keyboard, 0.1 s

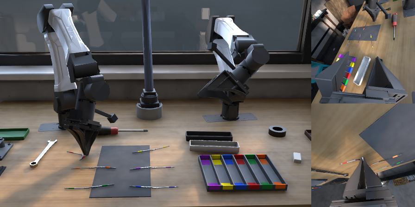R -205 491 909, -14 87 -47, 91 -7 -42, 3. L 153 334 1017, -70 50 -51, -20 54 81, 75. Camera 505, 0 35 94, 100 0 0

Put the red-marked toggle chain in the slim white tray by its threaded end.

R> a1 r4 w3 i1 q1 x1
